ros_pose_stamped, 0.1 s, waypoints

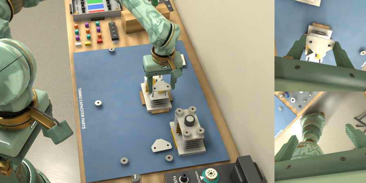R 385 -221 1308, -1 0 -100, 0 -100 0, 110. L 484 309 989, 0 0 -100, -89 -46 0, 61. Base. Camera 663 -512 1864, -20 65 -73, 95 30 0
right_pose: {position: {x: 0.3850, y: -0.2205, z: 1.3079}, orientation: {x: -1.000, y: 0.000, z: 0.003, w: 0.000}}
right_gripper: {position: 0.1100}
left_pose: {position: {x: 0.4841, y: 0.3090, z: 0.9894}, orientation: {x: -0.855, y: 0.519, z: 0.000, w: 0.002}}
left_gripper: {position: 0.0612}
base: {forward: 0.0000, left: 0.0000, turn_left: 0.000}

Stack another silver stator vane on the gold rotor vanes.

right_pose: {position: {x: 0.3856, y: -0.2210, z: 1.3084}, orientation: {x: -1.000, y: 0.000, z: 0.001, w: 0.000}}
left_pose: {position: {x: 0.4749, y: 0.3218, z: 0.9844}, orientation: {x: -0.855, y: 0.519, z: 0.000, w: 0.003}}
left_gripper: {position: 0.0511}
base: {forward: -0.0002, left: -0.0001, turn_left: -0.001}
